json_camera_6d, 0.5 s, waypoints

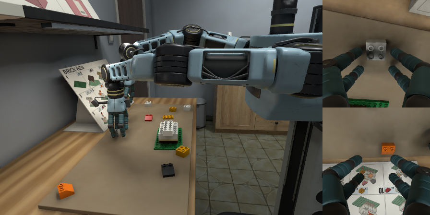R -166 -28 906, -13 93 35, -20 32 -93, 46, tips 18 -31 131, 19 31 131, -19 31 131, -19 -31 131. L -160 87 769, 4 95 32, -1 -32 95, 46, tips 18 31 131, 19 -31 131, -19 -31 131, -19 31 131. Base. Camera 1157, -4 -95 -32
{"right": {"position": [-0.166, -0.028, 0.906], "rotation": [0.971, 0.192, -0.141, -0.198, 0.320, -0.927], "gripper": 0.046, "thumb": [0.018, -0.031, 0.131], "index": [0.019, 0.031, 0.131], "middle": [-0.019, 0.031, 0.131], "ring": [-0.019, -0.031, 0.131]}, "left": {"position": [-0.160, 0.087, 0.769], "rotation": [-0.999, 0.040, 0.007, -0.006, -0.319, 0.948], "gripper": 0.046, "thumb": [0.018, 0.031, 0.131], "index": [0.019, -0.031, 0.131], "middle": [-0.019, -0.031, 0.131], "ring": [-0.019, 0.031, 0.131]}, "base": [0.000, 0.000, 0.000]}

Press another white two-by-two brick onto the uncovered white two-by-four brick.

{"right": {"position": [-0.166, -0.028, 0.907], "rotation": [0.971, 0.192, -0.141, -0.198, 0.320, -0.927], "gripper": 0.046, "thumb": [0.018, -0.031, 0.131], "index": [0.019, 0.032, 0.131], "middle": [-0.019, 0.031, 0.131], "ring": [-0.019, -0.031, 0.131]}, "left": {"position": [-0.160, 0.088, 0.769], "rotation": [-0.999, 0.035, 0.007, -0.005, -0.323, 0.946], "gripper": 0.022, "thumb": [0.018, 0.019, 0.131], "index": [0.019, -0.019, 0.131], "middle": [-0.019, -0.019, 0.131], "ring": [-0.019, 0.019, 0.131]}, "base": [0.000, 0.000, 0.000]}
